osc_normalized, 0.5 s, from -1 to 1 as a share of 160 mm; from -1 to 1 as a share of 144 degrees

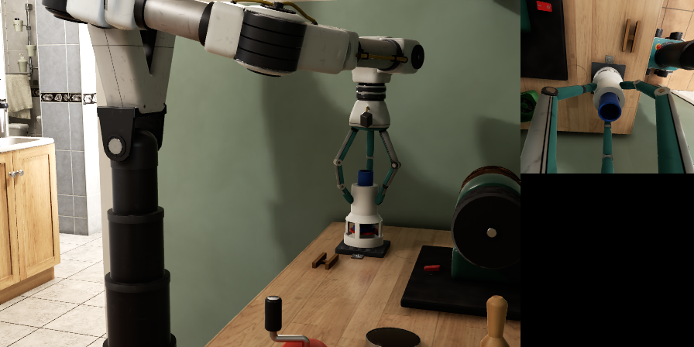R 480 131 113, -2 1 -100, -92 38 2, 49, tips 0 -29 198, 29 17 199, -27 17 199. Camera 770 -1193 384, -37 92 -16, 93 37 0

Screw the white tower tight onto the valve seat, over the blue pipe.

[-0.014, -0.010, -0.003, -0.001, -0.002, -0.397, 0.60, 0.000, 0.000, 0.000, -0.008, 0.000, -0.006, 0.000, 0.000, 0.000]
